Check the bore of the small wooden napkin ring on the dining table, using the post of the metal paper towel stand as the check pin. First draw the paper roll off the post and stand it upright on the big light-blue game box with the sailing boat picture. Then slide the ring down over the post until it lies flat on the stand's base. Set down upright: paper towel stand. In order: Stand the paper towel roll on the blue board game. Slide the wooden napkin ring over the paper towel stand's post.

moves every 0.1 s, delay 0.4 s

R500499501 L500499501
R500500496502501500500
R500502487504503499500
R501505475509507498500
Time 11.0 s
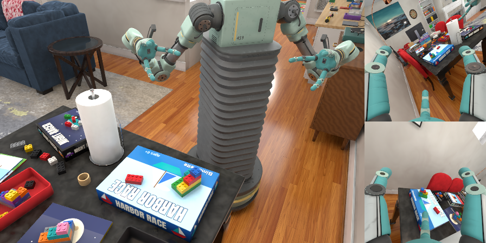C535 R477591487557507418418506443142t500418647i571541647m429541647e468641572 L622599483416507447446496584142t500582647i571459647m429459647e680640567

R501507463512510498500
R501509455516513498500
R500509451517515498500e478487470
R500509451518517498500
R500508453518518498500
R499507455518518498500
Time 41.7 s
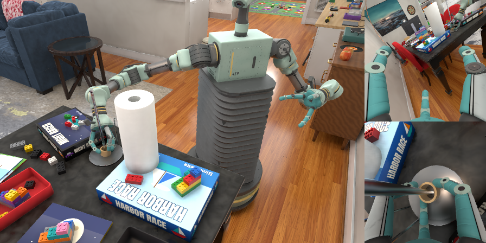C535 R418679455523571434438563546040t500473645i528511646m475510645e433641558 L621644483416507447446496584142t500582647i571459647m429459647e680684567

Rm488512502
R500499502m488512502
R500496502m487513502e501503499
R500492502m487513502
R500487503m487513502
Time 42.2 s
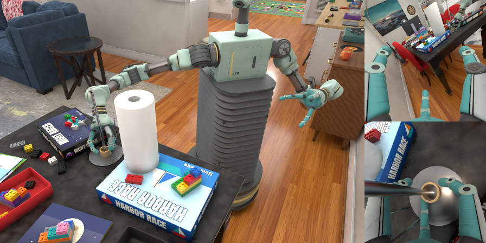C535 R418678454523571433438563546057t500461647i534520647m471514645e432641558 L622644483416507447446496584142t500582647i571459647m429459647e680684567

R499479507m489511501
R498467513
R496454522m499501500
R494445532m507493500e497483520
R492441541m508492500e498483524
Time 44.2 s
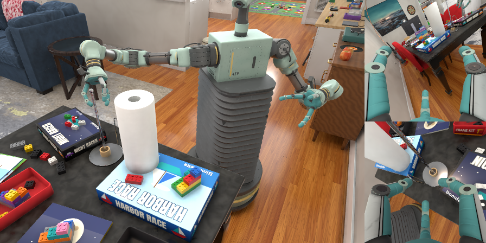C535 R412637483523571434438563546062t500461647i534519647m466520646e432626575 L621644483416507447446496584142t500582647i571459647m429459647e680684567

hold
hold
hold
hold
hold
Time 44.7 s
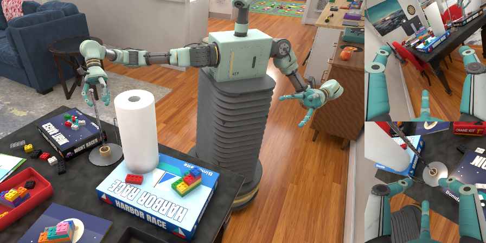C535 R412636483523571434438563547062t500461647i534519647m466520646e432626575 L621644483416507447446496584142t500582647i571459647m429459647e680684567

hold
hold
hold
hold
hold
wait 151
done
